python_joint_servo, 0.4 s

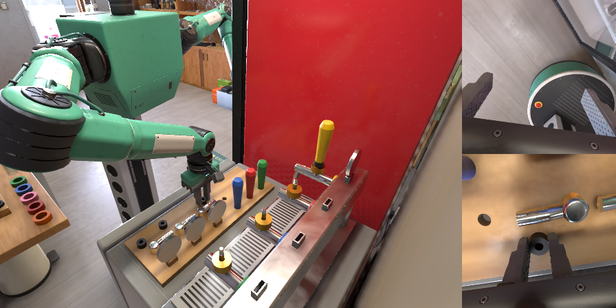R joints 93 40 -124 123 -107 62 -79, 425 -171 880, -1 0 -100, -25 -97 0, 23. L joints 40 101 -91 130 -122 46 -109, 245 481 832, 1 -1 -100, 48 -88 1, 110. Torso joints 701. Base. Camera 780 -648 1431, -39 74 -55, 88 47 -1
right.servo_j([1.624, 0.698, -2.165, 2.155, -1.864, 1.087, -1.378])
right.gripper.move(0.023)
left.servo_j([0.690, 1.754, -1.595, 2.269, -2.136, 0.807, -1.897])
left.gripper.move(0.110)
torso.move(0.701)
base.move(0.000, 0.000, 0.000)

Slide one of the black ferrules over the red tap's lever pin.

right.servo_j([1.684, 0.717, -2.137, 2.182, -1.792, 1.123, -1.404])
right.gripper.move(0.000)
left.servo_j([0.688, 1.751, -1.598, 2.267, -2.140, 0.805, -1.895])
torso.move(0.703)
